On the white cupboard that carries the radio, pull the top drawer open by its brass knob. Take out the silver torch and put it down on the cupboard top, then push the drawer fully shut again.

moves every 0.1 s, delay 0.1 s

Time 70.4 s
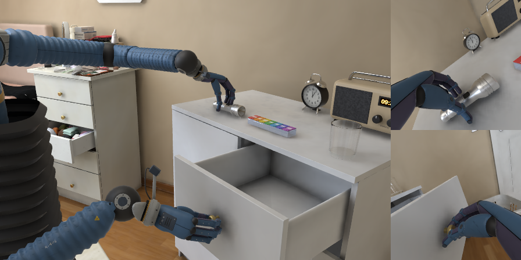C520 R512633445573542553559499419020t514521645i522556643m506557643r490551637e356653382 L529592586530595501422525442053t514494644i523426642m506426642r489425637e402553654

R539501527e546507526 L480455488t500507499i500489500m500489500r500489500e500477504
R543500529e549506531 L477454482t500509499i500489500m500489500r500489500e502478501
R545500531e549504533 L477458479t500510501i500489500m500489500r500489500e504481499
R545501531e549501533 L479463479t501506501i500489500m500489500r500489500e506483497
R545501531e547499533 L484472483t500510500i500489500m500489500r500489500e505486497
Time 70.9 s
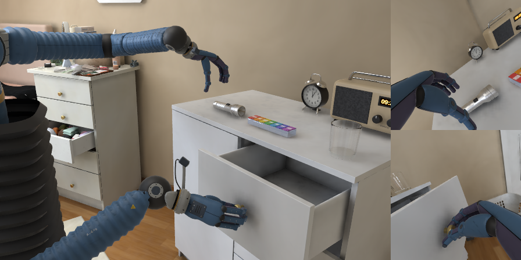C520 R531633459573542553559499419020t514521645i522556643m506557643r490551637e377657396 L519570579530595501422525442085t515508642i523408642m506409642r489408638e402543656

R545500531e546497533 L489482489t500513497i500490500m500489500r500490500
R544500530e544495533 L494492495t500514496i500490500m500489500r500490500
R541500528i498483492e540493531 Lt500511496i500491500m500491500r500491500
R534500523e534493526
R527500518e527493520
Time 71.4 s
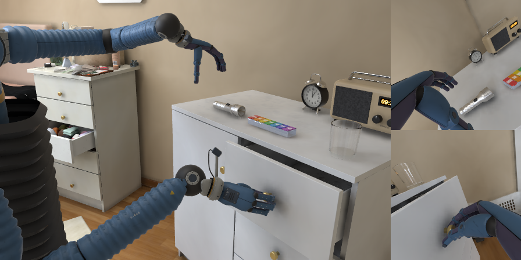C520 R554633475573542553559499419020t514521645i522556643m506557643r490551637e398655412 L514561574530595501422525442116t515525640i523392642m506391643r489391638e403539655

R519500512e520494515
R515500509e515495512
R512500507e513496509
R510500505t503518500i499487495m500494498
R507500503t501505500i500496498m500498499
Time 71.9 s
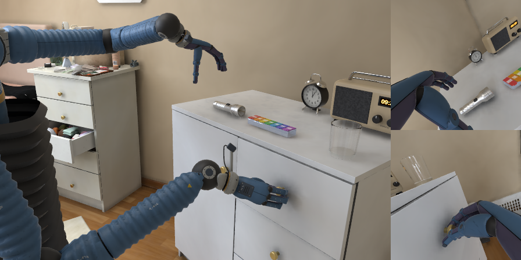C520 R564633482573542553559499419020t514522645i522556643m506557643r490551637e407653420 L514561575530595501422525442116t515527639i523389642m506389643r489388638e403539656

R506500502t501500500i500501500m500501500
Rt501500500r500501500
Rt501501500i500503501m500502500r500502500
Rt501501500
Rt501499501i500507502m500504500r500504500
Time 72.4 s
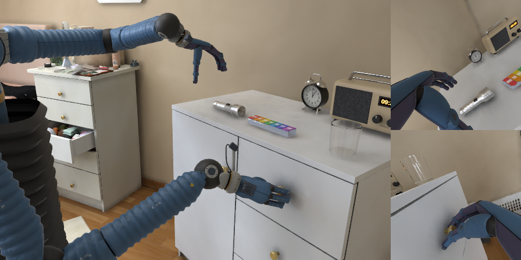C520 R565633483573542553559500419025t513517645i521555642m506558643r490552637e408653420 L514561574530595501422525442116t515527639i523389642m506389643r489388638e403539655

Rt502495500i501514501m500508499r500509500
Rt503490499i501520501m500512499r500514500
Rt503487498i502527501m500512499r500518500
Rt502484497i503531501m500511499r500512500
Rt501483497i503533501m500511500r500513500
